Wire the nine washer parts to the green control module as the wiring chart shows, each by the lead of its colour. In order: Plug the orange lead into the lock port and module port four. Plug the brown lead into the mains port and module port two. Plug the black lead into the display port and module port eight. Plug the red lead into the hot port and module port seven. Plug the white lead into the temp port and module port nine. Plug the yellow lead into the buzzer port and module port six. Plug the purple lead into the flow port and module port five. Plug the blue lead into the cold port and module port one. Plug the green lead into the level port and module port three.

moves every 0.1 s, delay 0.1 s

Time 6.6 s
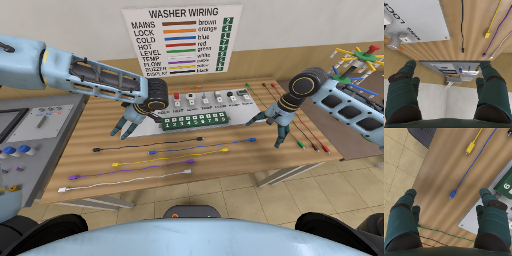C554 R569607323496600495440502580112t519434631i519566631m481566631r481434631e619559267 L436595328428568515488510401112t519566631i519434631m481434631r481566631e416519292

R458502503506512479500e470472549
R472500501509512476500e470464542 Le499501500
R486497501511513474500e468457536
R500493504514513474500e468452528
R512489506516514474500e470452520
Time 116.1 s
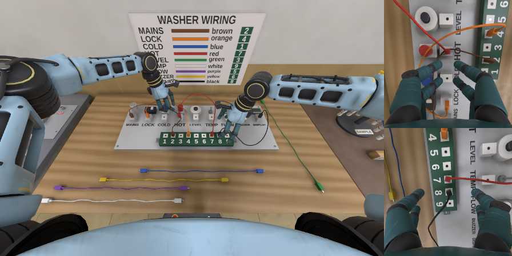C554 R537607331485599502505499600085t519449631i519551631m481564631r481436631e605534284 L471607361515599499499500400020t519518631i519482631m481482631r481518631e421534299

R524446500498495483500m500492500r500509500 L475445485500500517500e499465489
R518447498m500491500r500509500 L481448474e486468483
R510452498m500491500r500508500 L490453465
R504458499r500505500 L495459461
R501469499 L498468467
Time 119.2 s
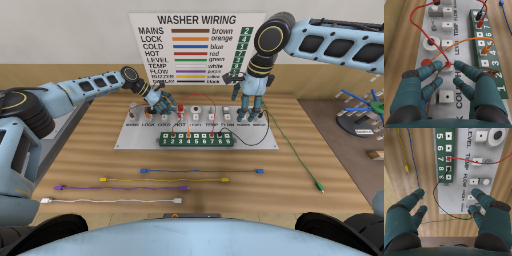C554 R545581331500600500500500600085t519449631i519551631m481551631r481449631e604524281 L476613361568573500499500400020t519518631i519482631m481482631r481518631e406552294

hold
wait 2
L502509499
L503518499500500499500
L505525499
L506526499
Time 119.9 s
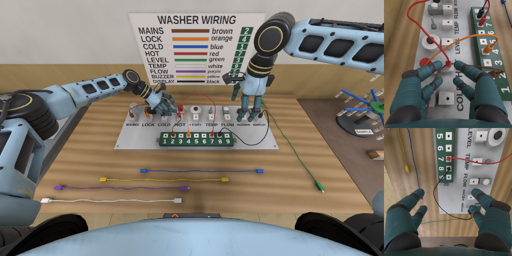C554 R545581331500600500500500600085t519449631i519551631m481551631r481449631e604524281 L477618362569573500499500400020t519518631i519482631m481482631r481518631e408555295

L507524499500500500500
L508520499
L506515499
L505510498
L503505499
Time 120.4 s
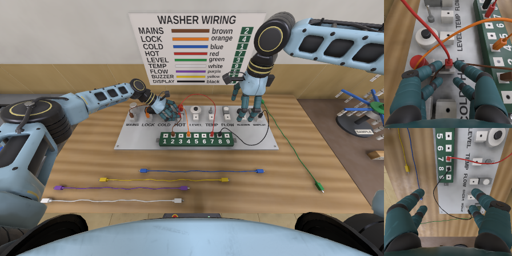C554 R545581331500600500500500600085t519449631i519551631m481551631r481449631e604524281 L479626362569573499499500400020t519518631i519482631m481482631r481518631e411560296

hold
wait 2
L500500498t500495500i500504500m500505500r500495500
hold
L499500498t500494500i500504500r500495500
Lt500499500i500504500m500505500r500495500
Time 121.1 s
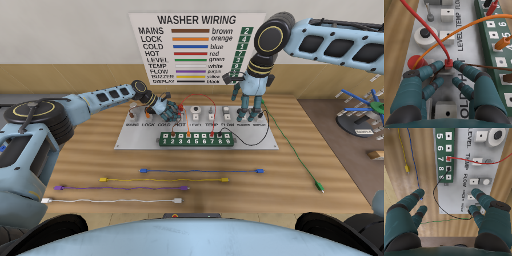C554 R545581331500600500500500600085t519449631i519551631m481551631r481449631e604524281 L480627362568573499499500400013t519514631i519485631m481486631r481514631e411560296

Li500499500m500505500r500495500
Lr500495500
L500500499500500501500m500505500r500495500
Lm500505500r500495500
Lm500505500r500495500
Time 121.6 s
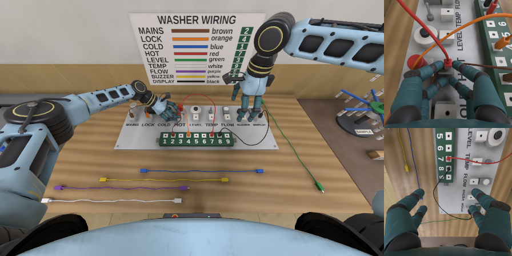C554 R545581331500600500500500600085t519449631i519551631m481551631r481449631e604524281 L480627361568573499499500400013t519514632i519485631m481492631r481507631e411560296

Lm500505500r500494500
L500500499m500506499r500493499
Lt500499500m500505499r500495499
Lt500489496i500514495m500516492r500483491
Lt500480490i500528486m500529481r500471480
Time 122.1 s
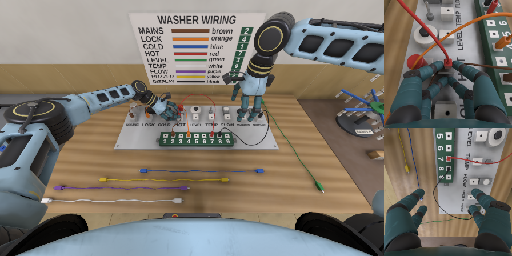C554 R545581331500600500500500600085t519449631i519551631m481551631r481449631e604524281 L480627362568573499499500400013t519514631i519485631m481493633r481506633e411560296

Lt500475486i500535478m500537471r500462470
hold
Lm500536472r500464471
hold
L500498499
L500496499
L500494499
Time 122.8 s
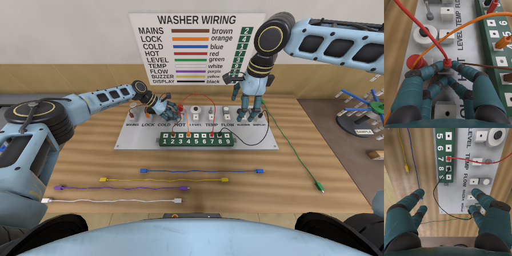C554 R545581331500600500500500600085t519449631i519551631m481551631r481449631e604524281 L480627361568574499499500400007t519511630i519487630m481495632r481504632e411560296

L499492499
L499491499e500493500
L499490499
L499492498
L500496498
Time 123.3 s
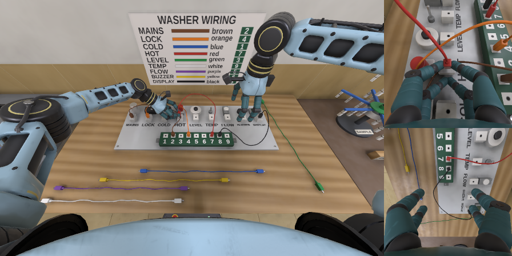C554 R545581331500600500500500600085t519449631i519551631m481551631r481449631e604524281 L480625362568573500499500400007t519511630i519487630m481495632r481504632e411558297

L500497499
hold
hold
hold
hold
